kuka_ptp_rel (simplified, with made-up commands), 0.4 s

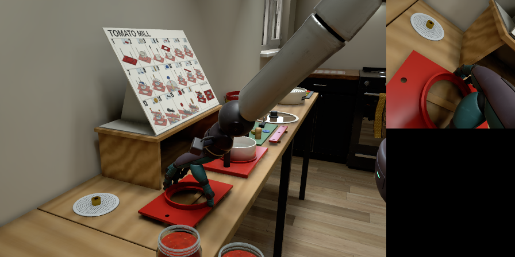R joints -58 49 -38 105 15 6 32, 547 204 26, 0 0 -100, 99 -16 0, 96, tips 15 -16 120, 21 114 119, 4 116 120, -13 111 120, -28 105 102. Torso joints 707. Base. Camera 229 794 395, 44 -85 -29, -89 -46 0

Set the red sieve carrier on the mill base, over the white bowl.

PTP_REL {A1 -0.32, A2 -0.53, A3 -0.40, A4 0.02, A5 -0.12, A6 0.54, A7 -0.06}
SET_thumb({thumb_x -1.3, thumb_y 0.2, thumb_z 0.7})
SET_ring({ring_x 0.1, ring_y -1.0, ring_z 0.6})
